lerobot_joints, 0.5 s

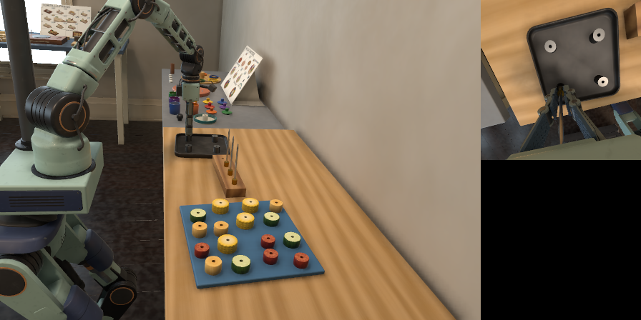R joints -50 40 4 86 -3 55 55, 372 445 57, 0 0 -100, 0 -100 0, 15. Torso joints 344. Base. Camera 278 -940 578, 20 89 -42, 98 -17 9
{"j1.pos": -49.7, "j2.pos": 40.0, "j3.pos": 4.1, "j4.pos": 85.7, "j5.pos": -3.3, "j6.pos": 54.5, "j7.pos": 54.8, "grip.pos": 11, "t1.pos": 344.2, "forward.pos": 0.0, "left.pos": 0.0, "turn_left.pos": 0.0}

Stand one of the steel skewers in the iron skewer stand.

{"j1.pos": -49.7, "j2.pos": 40.1, "j3.pos": 4.0, "j4.pos": 85.9, "j5.pos": -3.3, "j6.pos": 54.0, "j7.pos": 54.8, "grip.pos": 26, "t1.pos": 344.2, "forward.pos": 0.0, "left.pos": -0.1, "turn_left.pos": 0.0}
